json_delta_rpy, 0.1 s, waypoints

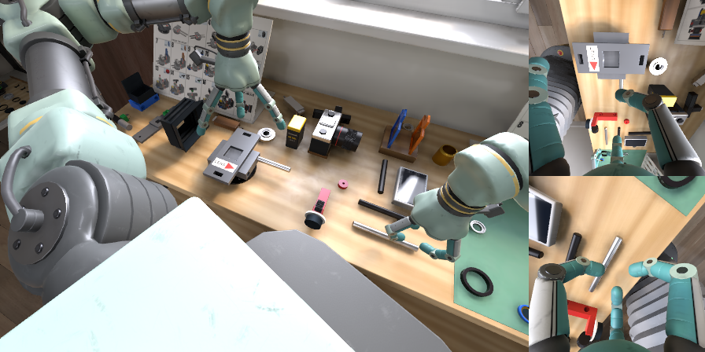R 436 -31 65, -1 -1 -100, -96 -29 1, 37, tips 0 -27 132, 23 13 132, -23 13 132. L 356 400 191, 0 0 -100, 64 77 0, 120, tips 0 6 145, 86 -49 137, -86 -49 138. Base. Head 44 54. Camera 78 54 560, 42 41 -81, 70 -72 0

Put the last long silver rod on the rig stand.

{"right": {"position": {"x": 1.8, "y": 8.1, "z": -3.2}, "rotation": {"roll": 0.1, "pitch": -0.1, "yaw": 1.5}, "thumb": {"thumb_x": 0.0, "thumb_y": -0.2, "thumb_z": -0.2}, "index": {"index_x": 0.3, "index_y": 0.1, "index_z": 0.1}, "middle": {"middle_x": -0.3, "middle_y": 0.1, "middle_z": 0.1}}, "left": {"position": {"x": 0.1, "y": 0.0, "z": -0.5}, "thumb": {"thumb_x": 0.0, "thumb_y": -0.2, "thumb_z": -0.1}, "index": {"index_x": 0.6, "index_y": -0.1, "index_z": 0.0}, "middle": {"middle_x": 0.1, "middle_y": 0.0, "middle_z": 0.1}}}
